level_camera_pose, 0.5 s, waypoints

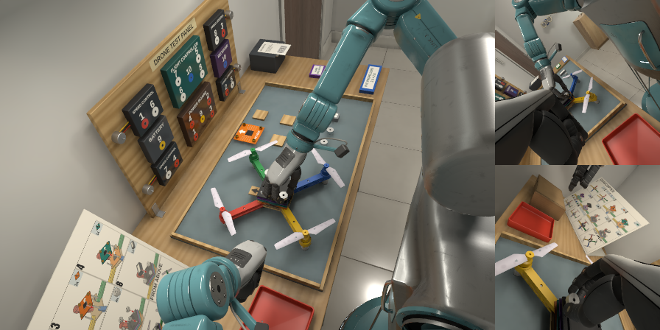R 15 678 488, 0 100 1, -84 0 -54, 13, tips 16 33 124, 23 62 125, 6 61 125. L -56 596 238, 0 100 0, -40 0 -92, 0, tips 21 -44 80, 17 -47 124, 6 -43 74. Base. Camera 778, -8 75 66, 99 11 0
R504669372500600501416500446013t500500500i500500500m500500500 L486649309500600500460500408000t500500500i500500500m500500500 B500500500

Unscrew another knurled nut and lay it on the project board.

R503669372500600500458500409000t498509497i499496499m500496498 L486649310500600501460501408000t501500499i499499501
